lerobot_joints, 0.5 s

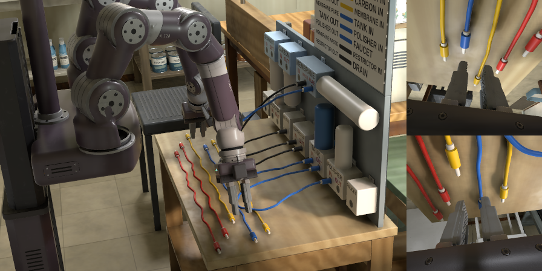R joints -20 27 63 76 -49 31 153, 373 -167 58, 1 -41 -91, 100 5 -1, 22. L joints 11 20 74 71 -70 25 145, 371 340 58, 1 41 -91, -100 1 -1, 22. Torso joints 768. Base. Camera 7 -1563 903, 18 90 -40, 97 -22 -6
{"right_j1.pos": -19.9, "right_j2.pos": 27.2, "right_j3.pos": 63.2, "right_j4.pos": 76.0, "right_j5.pos": -49.0, "right_j6.pos": 30.8, "right_j7.pos": 153.2, "right_grip.pos": 24, "left_j1.pos": 11.0, "left_j2.pos": 20.3, "left_j3.pos": 73.6, "left_j4.pos": 71.3, "left_j5.pos": -69.7, "left_j6.pos": 25.2, "left_j7.pos": 145.1, "left_grip.pos": 24, "t1.pos": 768.1, "forward.pos": 0.0, "left.pos": 0.0, "turn_left.pos": 0.0}

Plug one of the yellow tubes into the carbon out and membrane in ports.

{"right_j1.pos": -16.4, "right_j2.pos": 33.7, "right_j3.pos": 56.1, "right_j4.pos": 71.4, "right_j5.pos": -48.2, "right_j6.pos": 32.9, "right_j7.pos": 143.3, "right_grip.pos": 24, "left_j1.pos": 8.6, "left_j2.pos": 29.5, "left_j3.pos": 63.3, "left_j4.pos": 67.0, "left_j5.pos": -58.4, "left_j6.pos": 28.2, "left_j7.pos": 135.0, "left_grip.pos": 24, "t1.pos": 769.2, "forward.pos": -0.1, "left.pos": 0.0, "turn_left.pos": 0.0}
